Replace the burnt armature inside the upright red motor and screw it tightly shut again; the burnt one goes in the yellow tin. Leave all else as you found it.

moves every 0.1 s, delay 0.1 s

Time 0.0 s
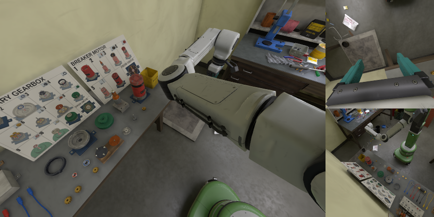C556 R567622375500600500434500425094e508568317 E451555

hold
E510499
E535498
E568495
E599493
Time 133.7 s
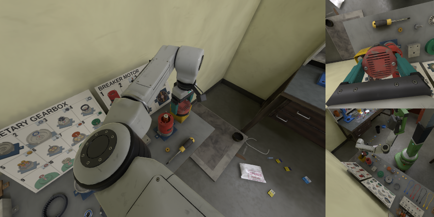C553 R513609329500600500425500434083e475553254 E494552

R468512497e492504486
R484518498e498508493
R494519500e501509496
R500514500e502507499
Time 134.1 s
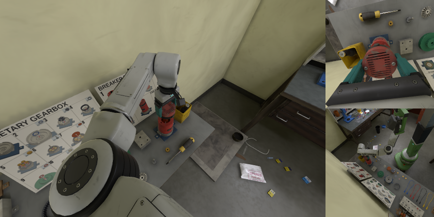C553 R502614328500600500425500434083e473555251 E494552

hold
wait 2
R500499500
R500500500
R500504500
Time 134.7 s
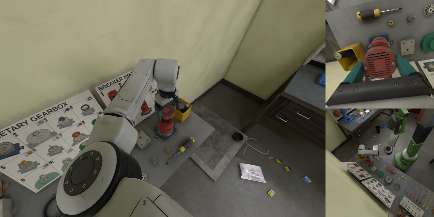C553 R502618329500600500425500434083e474556251 E494552

R500508500
R500511499
R500512499
R500513499
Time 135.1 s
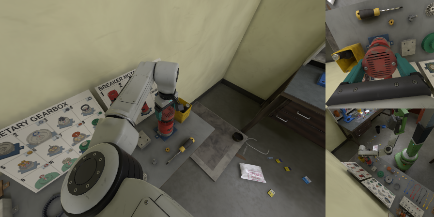C553 R501621329500600500425500434083e474558251 E494552

R501513500
R501513500
R500511500
R500506500
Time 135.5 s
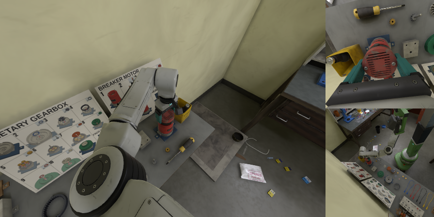C553 R502627329500600500425500434083e475561250 E494552

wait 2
R500500500500500500511
R500499499
hold
R500499500
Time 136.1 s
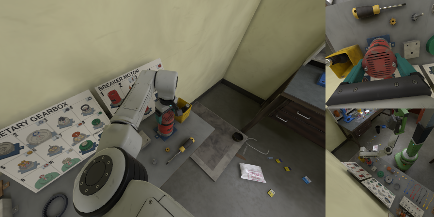C553 R501629328500600500425500434083e476562250 E494552

hold
hold
hold
hold
R500487500
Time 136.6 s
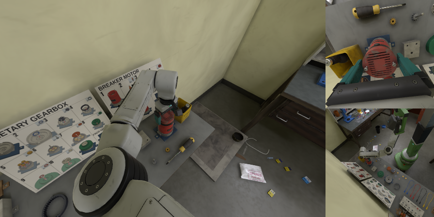C553 R501628329500600500425500434094e476562250 E494552

R502475498500502500470e494485501
R512467492496513500500
R523469485492526500500
R533479480489538499500
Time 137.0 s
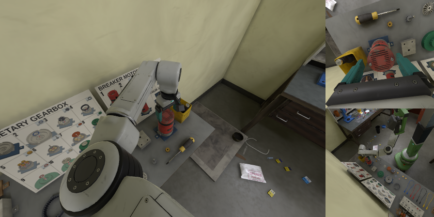C553 R505618326500600496417498444086e474557251 E494552

R538491476487545499500e510488519
R541499474485548500500e515489524
R540502474485548500500e519493526
R537509476484547500500e522487529
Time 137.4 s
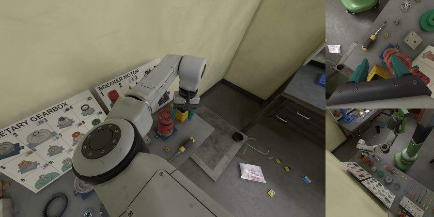C553 R523615315490597478401494516064e480551261 E494552

R533518478484545502500e527490531
R524530483485536504500e531502529
R514541489486526505500e533515524
R505546494489517506500e531520518
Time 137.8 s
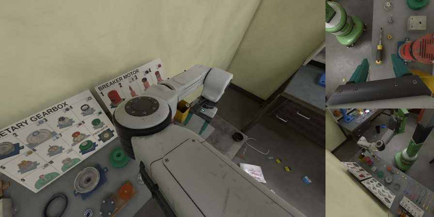C553 R532624308472591468422498562064e489549271 E494552

R501546497491511507500e530522514
R499540499494508506500
R498531500496506505500
R499518500498503503500
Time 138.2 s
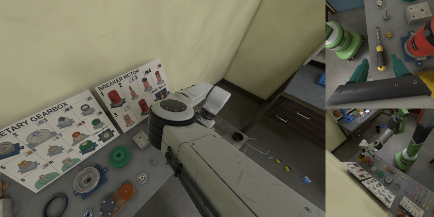C553 R533643307459583463433500574064e501558277 E494552

hold
hold
R500499500500500500500
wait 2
R502511500500501500488
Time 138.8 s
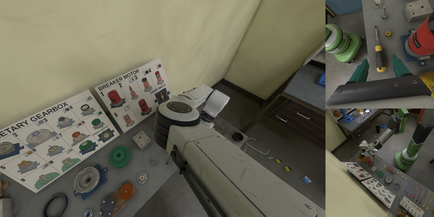C553 R533646307457582462434500575064e505561278 E494552

R504521500500502500500
R504526500
R502524500
R501523500
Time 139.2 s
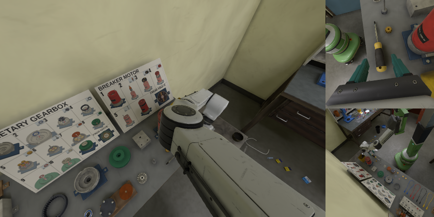C553 R534654307456582463436500576060e509567278 E494552

R500519500
R500511500
R500504500
Re501497502
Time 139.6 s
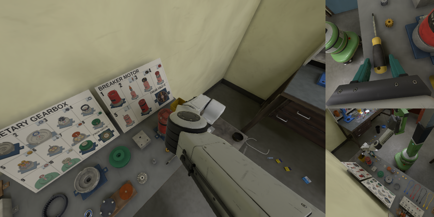C553 R534661307456582463436500576052e511570278 E494552

R500500500500500500460
R500499500500500500460
R500499500500500500460
R500499500500500500460
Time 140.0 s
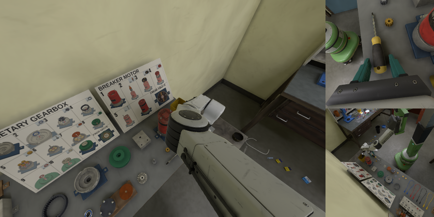C553 R534661307456582463436500577043e512569278 E494552

R500500500500500500461
hold
hold
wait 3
R499487498506500493500
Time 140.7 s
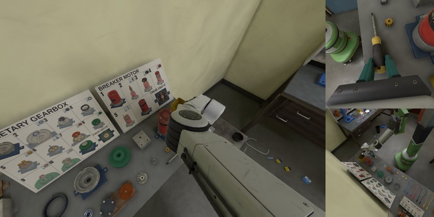C553 R534661307456582463436500576032e512569278 E494552

R497472497512500486500
R494458496516500481500
R494452495518500478500e431474455
R492449493521500475500e431477440
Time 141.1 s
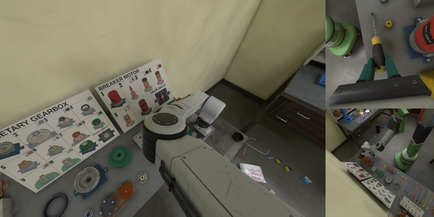C553 R533651306471593476436500577032e494563270 E494552

R490449491522500473500e436483426
R487456488522500472500e445492413
R484463486523500471500e458505401
R480471483523500471500
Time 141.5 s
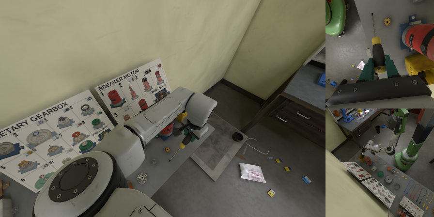C553 R528629302513599511436500577032e463556230 E494552

R477479481523500472500
R476485480522500473500
R476488480521500475500
R478489483519499479500
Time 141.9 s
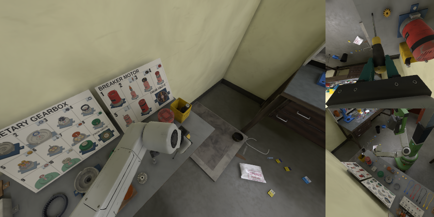C553 R519620294549577540436501577032e467573188 E494552

R486494490512499487500
R495498496
hold
hold
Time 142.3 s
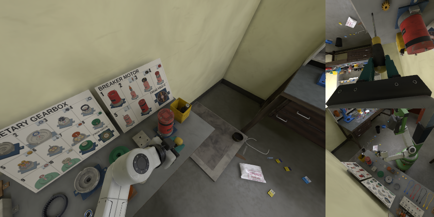C553 R514618290560562551436500577032e474580178 E494552

R500502500500500500506
R500505500
R500507500
R500506500499500501500
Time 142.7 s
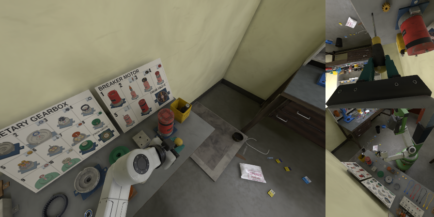C553 R514620290560562550436500577032e474581178 E494552

R500505500494500507500e485482510
R499504499489500513500e472464522
R499505498484500518506e467454533
R498506498482500520500e470453543
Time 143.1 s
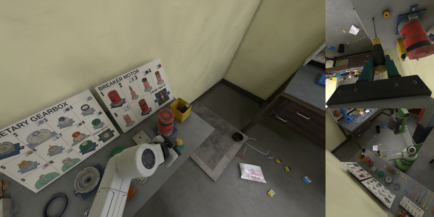C553 R513621290552573544436500576033e469574182 E494552

R498507498482501521500e476456551
R498507498482501521500e482458556
R498506498482500521506e489460561
R497506498482500521500
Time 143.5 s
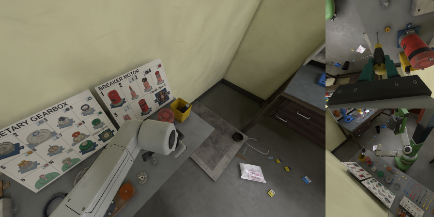C553 R513622289525595520436500577032e458552207 E494552

R497505498483500521500
R497504498485500519500e508485553
R498503499491500512500e507495532
hold
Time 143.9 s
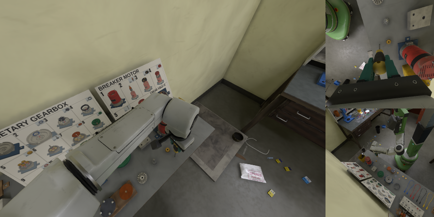C553 R512623289502600501436500577032e459544227 E494552

R498503499499500503500
hold
hold
hold
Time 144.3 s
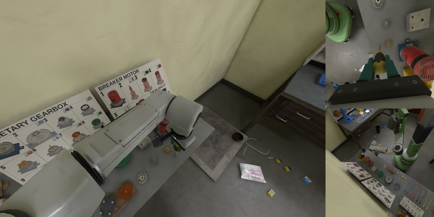C553 R512623289501600500436500577031e460544228 E494552

R499497500500499501490
R499489500500497501500e499499498
R500477500500485500500e499507493
R500467499500471500500e499506492
R500457500500458500500e498494496
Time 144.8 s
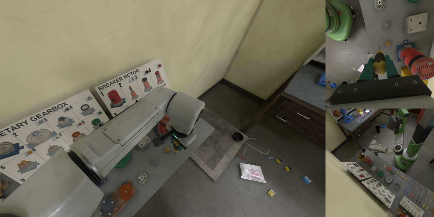C553 R512616289500600500425500566031e459545226 E494552

R500450500500450500500e498492498
R500448500500446500500e500497501
R501448500500445500500e501497505
R501449500500445499500e501497506
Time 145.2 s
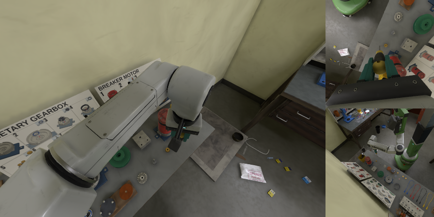C553 R512598289500600501400500510031e459543225 E494552

R499451502500445499500e502497509
R496460509499445500500e504499515
R492472517499445500500e505498517
R488486526500446500500e507501519
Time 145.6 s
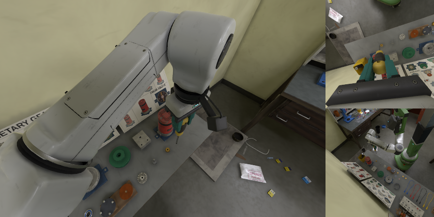C553 R511578290500600500424500435031e460542229 E494552

R484496533500445500500e507500519
R483502538500445500500e507500519
R481503539501445501500e508498520
R481504539501446501500e508497519
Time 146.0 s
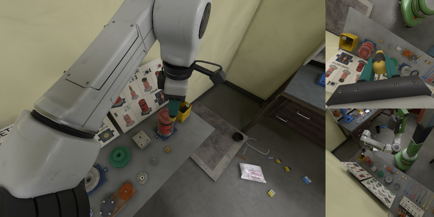C553 R504575305501600499504499400031e464541239 E494552

R482504538501447500500e508492519
R484504534501453501500e508492518
R487503527501462501500e508496516
R492501516501477500500
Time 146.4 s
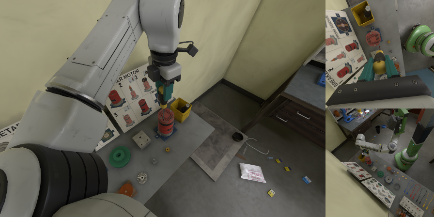C553 R498577319500600499564499423031e466539246 E494552

R497500506501491500500
R500500501
hold
hold
